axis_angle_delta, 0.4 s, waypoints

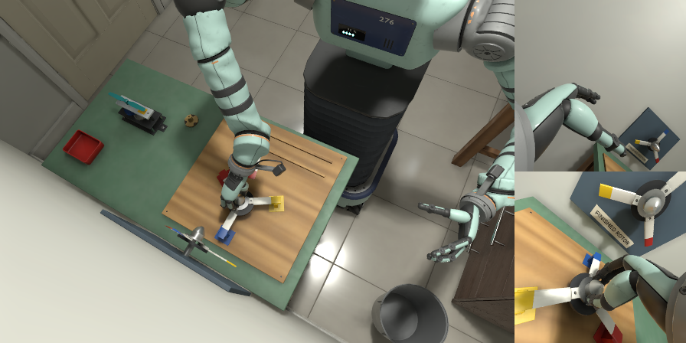R 569 -123 55, 0 1 -100, 97 -26 0, 20, tips 11 21 104, 20 54 105, 5 53 104. L 473 284 178, 48 -87 11, -86 -49 -12, 81, tips 13 10 103, 18 -89 104, 3 -89 105. Base. Camera 722 125 867, -27 -27 -92, -48 87 -11

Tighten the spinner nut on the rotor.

right position: 0.0 0.0 0.0; rotation: -0.01 0.01 -1.00 48.8; gripper: 0.5; thumb: 0.5 2.0 -0.6; index: -0.1 -0.9 -0.3; middle: 0.1 -0.6 -0.3
left position: 0.1 0.0 0.0
base: 0.0 0.0 0.0
